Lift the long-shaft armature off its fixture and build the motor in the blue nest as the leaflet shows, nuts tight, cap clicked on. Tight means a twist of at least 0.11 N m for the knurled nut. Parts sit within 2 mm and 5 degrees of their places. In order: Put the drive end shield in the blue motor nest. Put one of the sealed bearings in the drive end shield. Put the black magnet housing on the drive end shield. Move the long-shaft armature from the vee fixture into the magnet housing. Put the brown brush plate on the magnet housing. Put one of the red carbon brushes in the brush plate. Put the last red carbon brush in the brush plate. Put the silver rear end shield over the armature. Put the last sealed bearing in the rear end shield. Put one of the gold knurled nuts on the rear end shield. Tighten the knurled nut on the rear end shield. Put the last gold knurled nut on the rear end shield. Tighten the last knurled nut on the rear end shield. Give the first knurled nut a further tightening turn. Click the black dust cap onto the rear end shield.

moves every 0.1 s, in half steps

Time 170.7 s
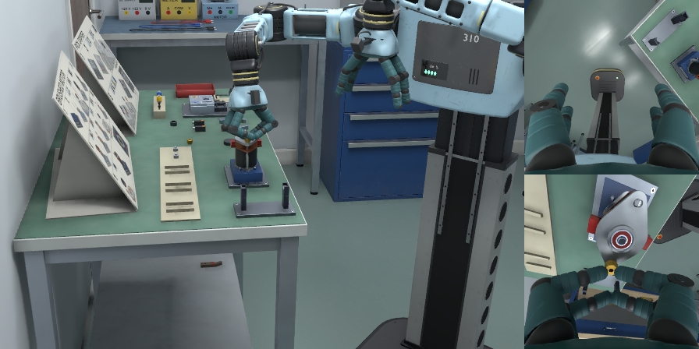C524 R496637610508597477593500536006t519488608i519511607m481506608r481493608e507584697 L558596576500600500420500560112t519566631i519434631m481434631r481566631e626560548

R477506497497642499500
R477506501497640499500
R478506505497640499500e498496501
R480506510496640500500e497498493
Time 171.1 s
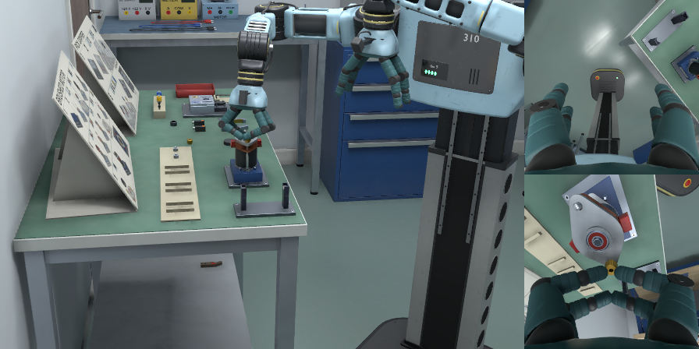C524 R492637610491597477593500463006t519488608i519511607m481506608r481493608e508584699 L558596576500600500420500560112t519566631i519434631m481434631r481566631e626560548

R482506514496638502500e494500485
R487506516498622501500e493504483
R491506515498598501500e492502482
R496506510498564501500
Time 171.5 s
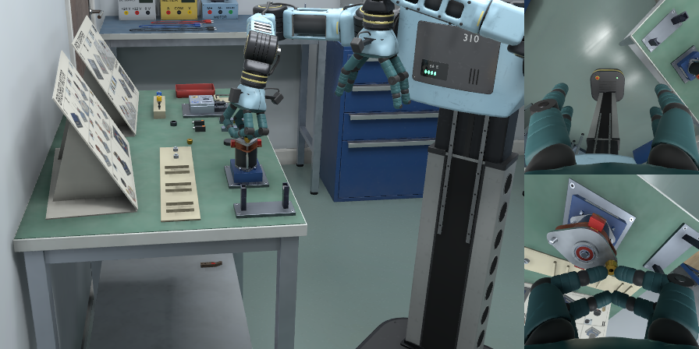C524 R489637612479597486554500416006t519488608i519511607m481506608r481493608e507584697 L558596576500600500420500560112t519566631i519434631m481434631r481566631e626560548

hold
R500506504
R501506502501506502500
R501506502
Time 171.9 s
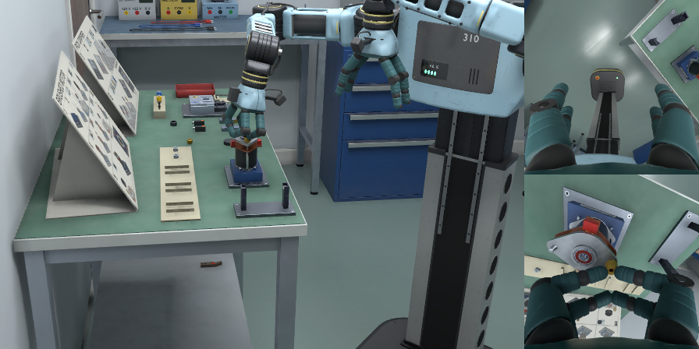C524 R489637613477597488545500411006t519488608i519511607m481506608r481493608e507584696 L558596576500600500420500560112t519566631i519434631m481434631r481566631e626560548

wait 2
R501502502i500498501m500498499r500502499
R501500502t500501500i500499500m500499500r500501500
R501496502t500499500i500501500m500501500r500499500
R503492501498496501500t500496500i500503500m500503500r500497500
R504490498498476501500t500495500i500505500m500505500r500495500
